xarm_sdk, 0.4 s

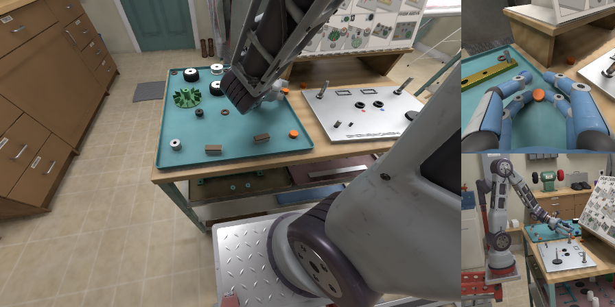R 768 -30 31, 71 -55 -45, -61 -79 1, 16, tips 18 -16 147, 18 16 146, -18 17 147, -18 -16 147. Base. Camera 318 179 317, 57 -9 -81, -16 -99 0
arm.set_servo_cartesian([767.9, -30.0, 31.3, 178.8, -63.3, -36.2])
arm.set_gripper_position(106)
arm.move_thumb(18.4, -15.9, 146.6)
arm.move_index(18.4, 15.8, 146.5)
arm.move_middle(-18.4, 16.7, 146.9)
arm.move_ring(-18.4, -15.9, 146.6)
base.move(0.0, 0.0, 0.0)

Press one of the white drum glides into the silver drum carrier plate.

arm.set_servo_cartesian([767.8, -30.0, 30.3, 178.3, -63.1, -35.8])
arm.set_gripper_position(203)
arm.move_thumb(18.4, -24.2, 146.6)
arm.move_index(18.4, 24.1, 146.4)
arm.move_middle(-18.4, 14.7, 142.9)
arm.move_ring(-18.4, -16.0, 143.4)
